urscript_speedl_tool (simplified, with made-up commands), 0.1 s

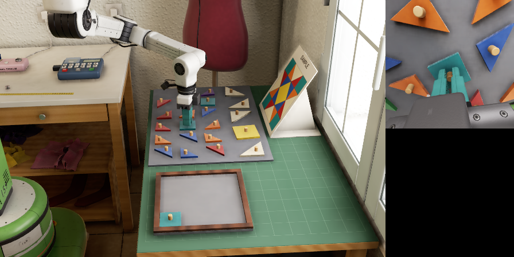R -43 886 1560, 0 100 0, -26 0 -97, 10. Base. Camera 1652, -1 51 86, 100 3 0

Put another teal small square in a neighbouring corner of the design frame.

speedl(in_tool([0.000, 0.000, -0.080, 0.00, 0.00, 0.00]), a=5)
rq_move(255)
set_base([0.000, 0.000, 0.00])
